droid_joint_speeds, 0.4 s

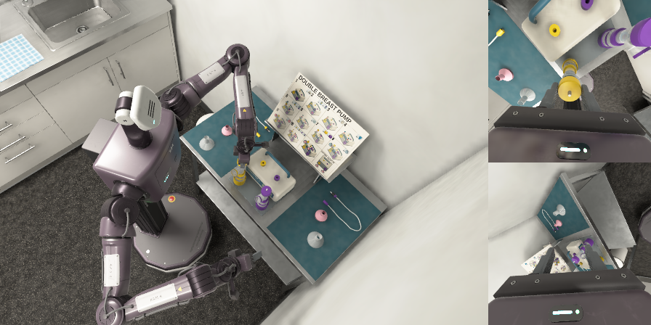R joints 53 68 -36 115 -69 5 13, 520 -191 347, 41 56 -72, -73 -28 -63, 59. L joints 114 58 -117 130 -78 6 -2, 362 220 228, -1 0 -100, 30 -95 -1, 44. Torso joints 873. Base. Camera 481 -432 1553, -7 44 -90, 95 31 7

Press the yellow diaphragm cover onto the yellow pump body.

[0.00, 0.00, 0.00, 0.00, 0.00, 0.00, 0.00, 0.46, 0.01, -0.04, -0.15, -0.02, 0.12, -0.07, 0.00, 0.69, -0.001, 0.000, 0.000, 0.000]
